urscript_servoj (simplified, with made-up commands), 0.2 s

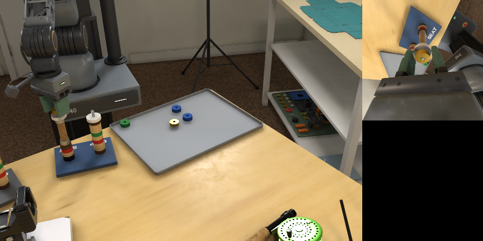R joints 15 7 120 0 53 -140, 413 -92 184, 0 0 -100, -81 -58 0, 39. Torso joints 412. Base. Camera 1396 -92 729, -79 28 -55, 36 93 -4
servoj([0.2561, 0.1175, 2.0911, 0.0016, 0.9334, -2.4483])
rq_move(149)
set_torso([0.412])
set_base([0.000, 0.000, 0.0000])

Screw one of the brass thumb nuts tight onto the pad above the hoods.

servoj([0.2557, 0.1178, 2.0921, 0.0008, 0.9320, -2.8009])
rq_move(165)
set_base([0.000, 0.000, -0.0001])
